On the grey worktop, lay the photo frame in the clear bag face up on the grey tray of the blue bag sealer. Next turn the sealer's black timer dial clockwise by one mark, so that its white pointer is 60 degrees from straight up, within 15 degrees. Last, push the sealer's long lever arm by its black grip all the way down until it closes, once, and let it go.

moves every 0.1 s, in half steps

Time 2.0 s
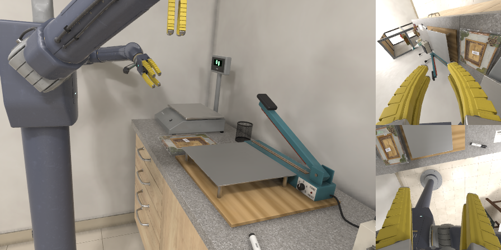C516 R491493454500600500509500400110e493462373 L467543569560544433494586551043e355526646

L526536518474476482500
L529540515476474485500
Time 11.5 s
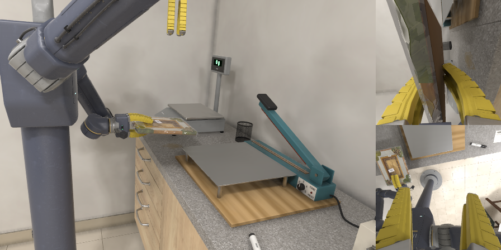C516 R491493454500600500509500400110e493462373 L467586534593500536500600500017e396606596

L544498437
L555498422501500498500e566524417
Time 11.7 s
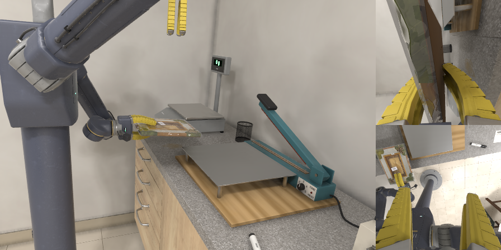C516 R491493454500600500509500400110e493462373 L472586527593500536500600500017e400609589

L561500411e571520409
L564500410e567514407
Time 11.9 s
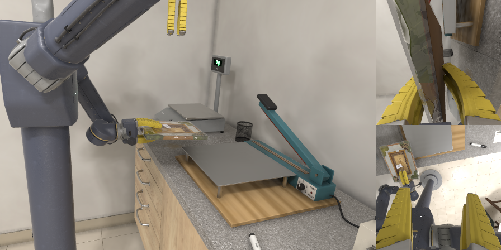C516 R491493454500600500509500400110e493462373 L479586518593500537500600500017e408611579

L562500410e563510408
L562498410e560504409
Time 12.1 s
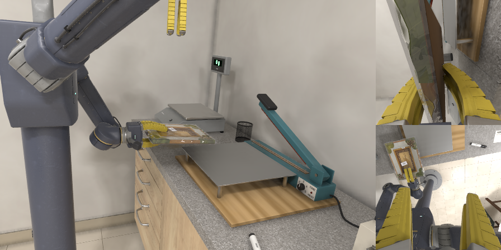C516 R491493454500600500509500400110e493462373 L485586508593500537500600500017e414613570

L562498410e558498410
L562500410500500500500e555492411
